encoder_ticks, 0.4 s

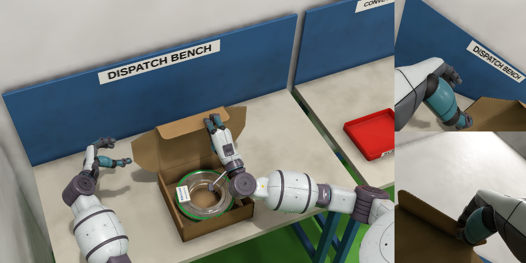R joints 62 17 -63 93 -62 -65 88, 852 58 1236, 98 -8 -16, 16 -1 99, 0, tips 21 48 152, 28 65 154, 5 66 154. L joints 66 39 -28 55 99 -53 18, 940 371 1157, 17 -89 -43, -98 -20 1, 85, tips 22 -5 153, 30 -110 155, 6 -111 155. Torso joints 550. Base. Camera -230 619 2610, 59 -28 -76, -45 -89 -2
2754,2240,1329,3111,1344,1312,3049,0,21,48,152,28,65,154,5,66,154,2803,2492,1726,2671,3176,1449,2250,85,22,-5,153,30,-110,155,6,-111,155,550,0,0,2048

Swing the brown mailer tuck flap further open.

2749,2235,1333,3120,1375,1309,3020,0,21,46,152,28,66,154,5,67,154,2805,2491,1726,2669,3176,1448,2249,57,21,-20,153,30,-95,155,6,-95,155,550,0,0,2048
